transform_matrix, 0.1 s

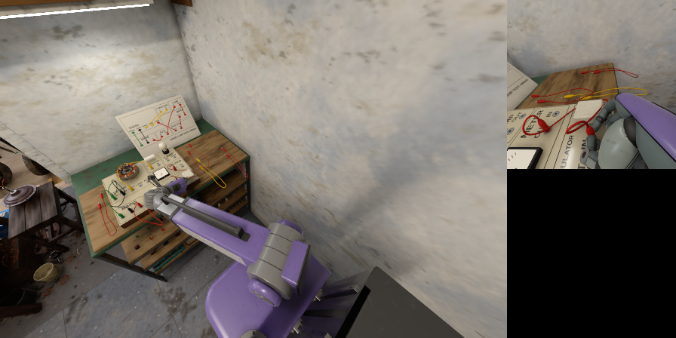R 695 61 929, 76 -6 -65, -18 -98 -12, 0, tips 17 38 103, 19 59 104, 7 33 70, -8 29 64, -17 31 56. Base. Head -42 50. Camera 14 120 1673, 48 -43 -76, -67 -74 0
matrix: 0.627 -0.178 0.758 0.695 -0.205 -0.977 -0.061 0.061 0.751 -0.117 -0.649 0.929; gripper: 0.000; thumb: 0.017 0.038 0.103; index: 0.019 0.059 0.104; middle: 0.007 0.033 0.070; ring: -0.008 0.029 0.064; little: -0.017 0.031 0.056
base: 0.000 0.000 0.000
head: -0.734 0.866

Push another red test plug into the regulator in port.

matrix: 0.628 -0.178 0.758 0.695 -0.205 -0.977 -0.060 0.061 0.751 -0.117 -0.650 0.928; thumb: 0.018 0.044 0.100; index: 0.020 0.054 0.101; middle: 0.007 0.032 0.071; ring: -0.009 0.029 0.062; little: -0.017 0.031 0.057
